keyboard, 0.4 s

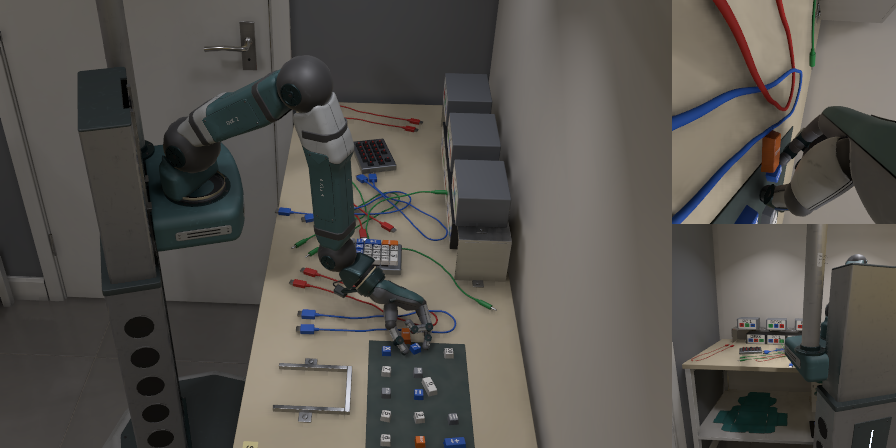R 157 1170 1165, 22 61 -76, 96 0 28, 16, tips 15 25 125, 15 68 125, 6 44 74. Base. Camera 1184, 0 60 80, 100 0 0

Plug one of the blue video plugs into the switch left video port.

> x12 thumb 0 8 1 index 0 -9 1
